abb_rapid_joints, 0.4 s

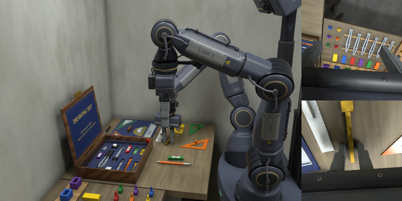R joints 8 18 18 116 -32 55 -43, 386 -199 17, 0 0 -100, -96 29 0, 22. L joints -4 5 4 62 -22 114 -1, 375 321 345, 0 0 -100, 0 100 0, 110. Torso joints 333. Base. Camera 341 1212 695, 8 -94 -33, -100 -8 -3
T_ROB_R: MoveAbsJ [8.2,18.2,18.4,116.0,-31.9,55.0,-43.4], vmax, fine, tool0;
T_ROB_R: g_MoveTo 22.0;
T_ROB_L: MoveAbsJ [-3.9,4.9,3.8,62.1,-22.2,114.2,-1.2], vmax, fine, tool0;
T_ROB_L: g_MoveTo 110.0;
Set_torso [332.9];
Set_base [0.0,0.0,0.0];

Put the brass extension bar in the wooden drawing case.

T_ROB_R: MoveAbsJ [8.3,17.9,18.5,116.2,-31.9,54.5,-43.4], vmax, fine, tool0;
T_ROB_R: g_MoveTo 0.0;
Set_base [-0.1,0.1,0.0];
